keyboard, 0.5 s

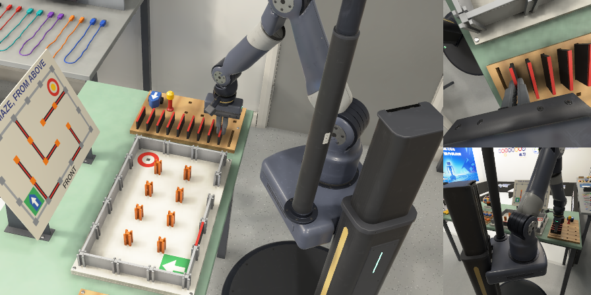R 77 1139 1297, 0 100 0, -98 0 21, 5. Base. Camera 1168, 5 68 73, 100 -7 0

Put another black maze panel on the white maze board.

> a3 r68 s46 x5
